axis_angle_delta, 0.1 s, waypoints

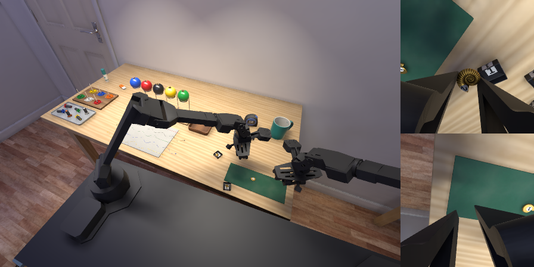R 296 -156 82, 13 5 -99, -41 91 -1, 18. L 385 25 60, 12 -23 -97, 95 31 4, 21. Camera -132 29 707, 64 25 -73, 36 -93 0

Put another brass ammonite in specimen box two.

right position: 0.0 0.1 0.0; rotation: -0.67 -0.58 0.46 0.1
left position: 1.3 -0.1 0.1; rotation: -0.31 -0.19 0.93 3.7; gripper: 1.8
